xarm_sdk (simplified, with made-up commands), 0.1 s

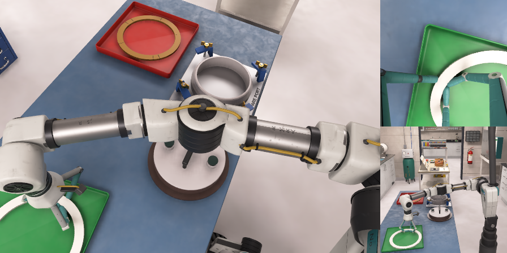R 712 65 -21, -1 -4 -100, 14 99 -4, 16, tips 0 -19 163, 6 10 163, -7 11 162. Base. Camera 392 167 794, 11 -51 -85, -92 -38 10
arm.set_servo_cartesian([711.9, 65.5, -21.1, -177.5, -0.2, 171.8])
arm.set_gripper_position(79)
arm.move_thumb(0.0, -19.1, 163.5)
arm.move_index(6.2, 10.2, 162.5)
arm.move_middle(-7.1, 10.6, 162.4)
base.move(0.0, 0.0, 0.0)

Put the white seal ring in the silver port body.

arm.set_servo_cartesian([711.6, 67.1, -13.9, -177.7, -0.2, 171.8])
arm.set_gripper_position(3)
arm.move_thumb(0.0, -0.3, 154.7)
arm.move_index(-4.6, -2.8, 154.1)
arm.move_middle(3.2, -2.4, 154.7)
base.move(0.2, 0.2, 0.0)
